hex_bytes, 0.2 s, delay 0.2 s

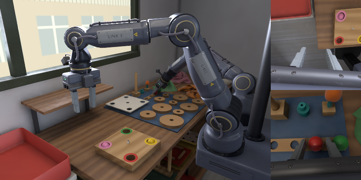R 155 555 1526, -48 82 32, 56 0 83, 49. L -171 282 633, 1 100 0, 73 0 68, 50. Base. Camera 591, 0 34 94, 100 0 0

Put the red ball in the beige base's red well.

8008008007FF7F9801FDB8008008008008008008CA800800800
